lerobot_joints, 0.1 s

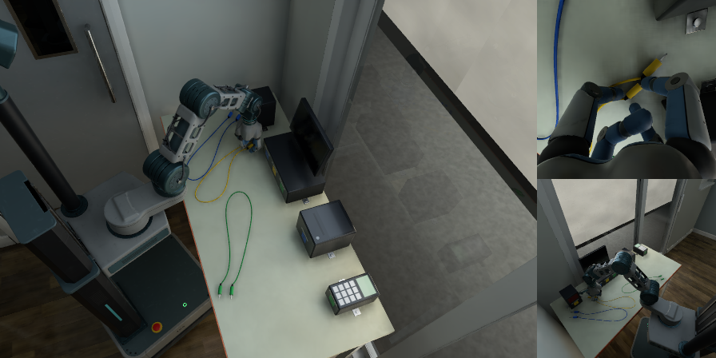R joints 9 -16 34 100 0 48 87, 616 20 824, -4 -1 -100, 16 -99 0, 21, tips 0 -20 157, 46 0 157, 0 20 158, 24 0 98. Torso joints 550. Base. Camera -66 -757 2124, 41 38 -83, 74 -67 5
{"j1.pos": 9.1, "j2.pos": -15.9, "j3.pos": 33.8, "j4.pos": 100.4, "j5.pos": 0.1, "j6.pos": 48.2, "j7.pos": 87.4, "grip.pos": 13, "thumb_x.pos": 0.0, "thumb_y.pos": -20.0, "thumb_z.pos": 157.1, "index_x.pos": 45.7, "index_y.pos": 0.0, "index_z.pos": 157.4, "middle_x.pos": 0.0, "middle_y.pos": 19.9, "middle_z.pos": 157.7, "ring_x.pos": 23.6, "ring_y.pos": 0.0, "ring_z.pos": 98.2, "t1.pos": 550.1, "forward.pos": 0.0, "left.pos": 0.0, "turn_left.pos": 0.0}

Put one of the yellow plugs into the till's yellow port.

{"j1.pos": 9.1, "j2.pos": -15.9, "j3.pos": 34.1, "j4.pos": 100.6, "j5.pos": 0.1, "j6.pos": 47.6, "j7.pos": 87.3, "grip.pos": 13, "thumb_x.pos": 0.0, "thumb_y.pos": -19.6, "thumb_z.pos": 157.1, "index_x.pos": 45.6, "index_y.pos": 0.0, "index_z.pos": 157.4, "middle_x.pos": 0.0, "middle_y.pos": 20.0, "middle_z.pos": 157.7, "ring_x.pos": 23.5, "ring_y.pos": 0.0, "ring_z.pos": 98.0, "t1.pos": 550.1, "forward.pos": 0.0, "left.pos": 0.0, "turn_left.pos": 0.0}
